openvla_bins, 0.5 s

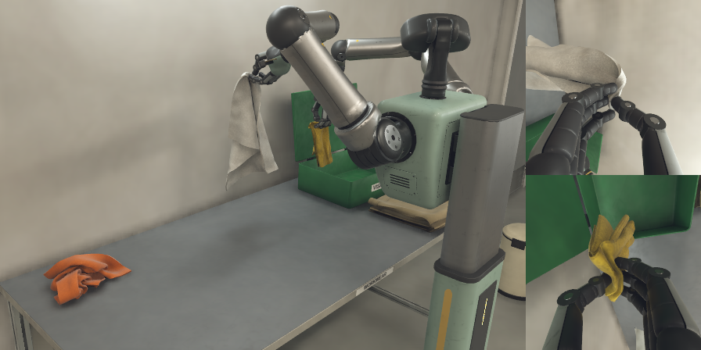R 222 -204 2048, -19 85 48, 55 50 -67, 7, tips 0 -10 143, 23 10 145, 0 15 147, -23 9 145. L -19 -321 1646, -62 25 74, -36 -93 0, 2, tips 0 6 143, 23 -4 144, 0 -14 147, -23 -3 144. Base. Camera 814, 2 -94 -34

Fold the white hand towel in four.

128 128 128 128 128 128 0 128 128 128 128 128 128 128 128 128 128 128 128 128 128 128 128 128 128 0 128 128 128 128 128 128 128 128 128 128 128 128 136 81 128
